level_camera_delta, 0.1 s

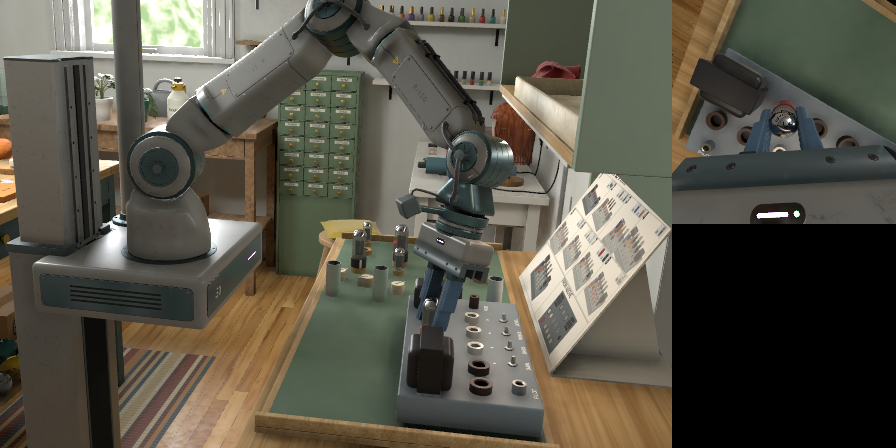R 147 384 891, -22 97 -11, -44 1 90, 27. Base. Camera 496, 1 28 96, 100 -4 0

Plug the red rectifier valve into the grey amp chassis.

R500511500500500500473 B500500500
